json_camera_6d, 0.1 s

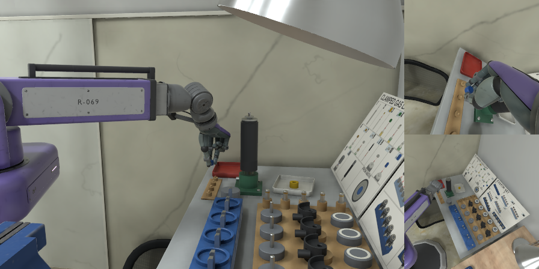R 25 78 1163, 1 98 21, 44 -19 88, 10, tips 14 34 122, 24 59 122, 6 59 122, -8 29 64, -17 31 56. Camera 392, -1 -98 -21
{"arm": {"position": [0.025, 0.078, 1.163], "rotation": [-0.897, -0.081, 0.435, 0.443, -0.190, 0.876], "gripper": 0.010, "thumb": [0.014, 0.034, 0.122], "index": [0.024, 0.059, 0.122], "middle": [0.006, 0.059, 0.122], "ring": [-0.008, 0.029, 0.064], "little": [-0.017, 0.031, 0.056]}}

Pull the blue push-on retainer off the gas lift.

{"arm": {"position": [0.031, 0.111, 1.165], "rotation": [-0.914, -0.072, 0.400, 0.406, -0.191, 0.894], "gripper": 0.000, "thumb": [0.016, 0.049, 0.116], "index": [0.022, 0.051, 0.120], "middle": [0.006, 0.053, 0.120], "ring": [-0.008, 0.029, 0.064], "little": [-0.016, 0.031, 0.057]}}
